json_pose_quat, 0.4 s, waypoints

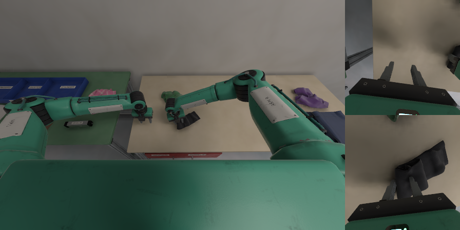R 528 -45 822, 3 -24 -97, 17 -95 25, 38. L 489 171 902, 0 -1 -100, -1 -100 1, 49. Base. Head 0 57. Camera 125 1 1547, 54 0 -84, 0 -100 0
{"right": {"position": [0.528, -0.045, 0.822], "rotation": [0.124, 0.989, 0.085, 0.005], "gripper": 0.038}, "left": {"position": [0.489, 0.171, 0.902], "rotation": [0.005, 1.000, -0.004, 0.001], "gripper": 0.049}, "base": [0.000, 0.000, 0.000], "head": [0.001, 1.000]}

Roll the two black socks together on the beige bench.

{"right": {"position": [0.529, -0.049, 0.821], "rotation": [0.120, 0.989, 0.085, 0.005], "gripper": 0.024}, "left": {"position": [0.490, 0.172, 0.901], "rotation": [0.004, 1.000, -0.004, 0.001]}, "head": [0.003, 0.999]}
